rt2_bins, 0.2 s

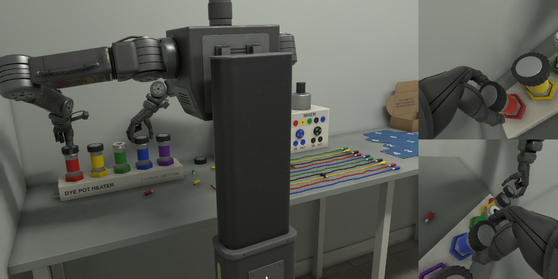R 490 145 181, 0 -1 -100, -4 100 -1, 62, tips 13 2 105, 20 77 105, 5 77 106, -8 35 51, -18 33 48. L 498 410 180, -2 0 -100, -100 3 2, 63, tips 13 -1 104, 19 -77 105, 6 -77 106, -9 -34 51, -18 -33 46. Base. Camera -825 452 528, 88 -40 -27, -43 -90 -4

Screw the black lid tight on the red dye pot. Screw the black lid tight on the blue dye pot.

0 128 128 128 129 129 200 58 128 128 128 128 128 128 128 128 128 128 128 129 128 128 128 128 128 128 128 126 200 57 128 128 128 128 128 128 128 128 128 128 128 130 128 128 128 128 128 128
